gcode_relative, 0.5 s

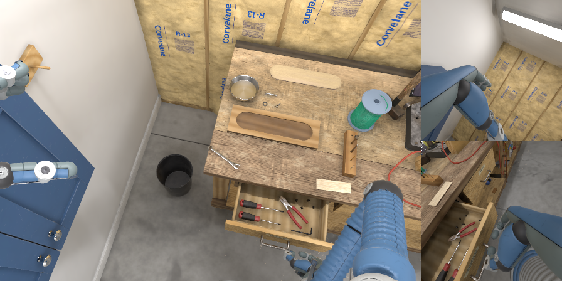R 184 -407 114, 72 1 -69, -47 -72 -51, 13, tips 29 47 176, 31 102 178, 11 70 119, -18 64 106. L 593 82 1102, 8 -92 -38, -97 2 -25, 154, tips 26 17 196, 37 -167 199, 7 -168 200, -22 -169 194. Camera 231 -19 1558, 37 -23 -90, -53 -85 0

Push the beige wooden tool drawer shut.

T1 G91 G1 X30.2 Y-30.3 Z-25.3 A2.9 B-1.7 C-4.0 S13.5
T2 G91 G1 X0.3 Y-0.8 Z-0.1
